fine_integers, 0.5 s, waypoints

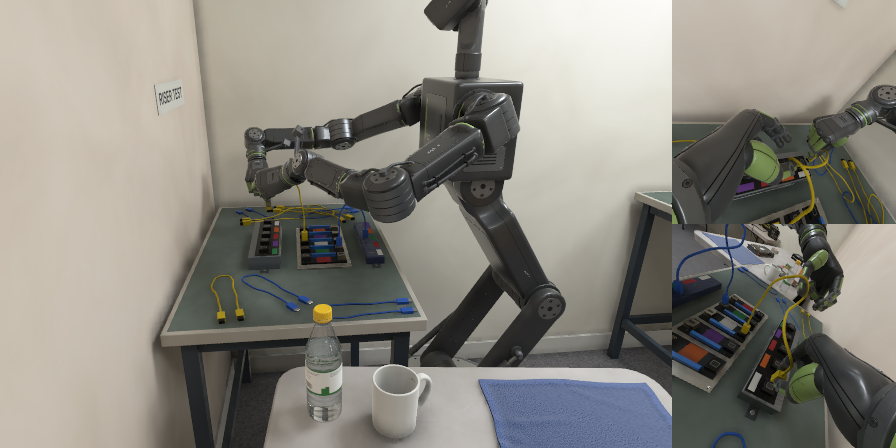R 564 -204 114, -11 13 -98, 0 99 13, 0, tips 15 36 124, 18 57 126, 7 45 63, -10 43 56, -21 42 51. L 544 -71 202, -4 -83 -55, -100 2 4, 27, tips 15 -26 124, 24 -68 125, 7 -68 125, -10 -40 66, -21 -39 60. Base. Camera 500 1186 553, -10 -93 -35, -99 11 -1
56424,-20361,11423,122,-30217,-1991,26,1492,3574,12392,1754,5738,12560,676,4462,6283,-970,4282,5608,-2149,4192,5052,54374,-7135,20220,16172,-16054,8265,2746,1496,-2563,12444,2408,-6815,12529,652,-6801,12500,-998,-4019,6619,-2135,-3896,5959,0,0,0

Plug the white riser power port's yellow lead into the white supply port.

56623,-20383,11423,276,-30199,-2052,26,1692,4674,12092,1754,4538,12160,673,4468,6281,-992,4215,5591,-2113,4196,5035,54461,-7091,20168,16197,-16135,8302,2773,1486,-2575,12444,2406,-6822,12527,654,-6882,12507,-1003,-4020,6635,-2095,-3898,5888,-12,-4,1
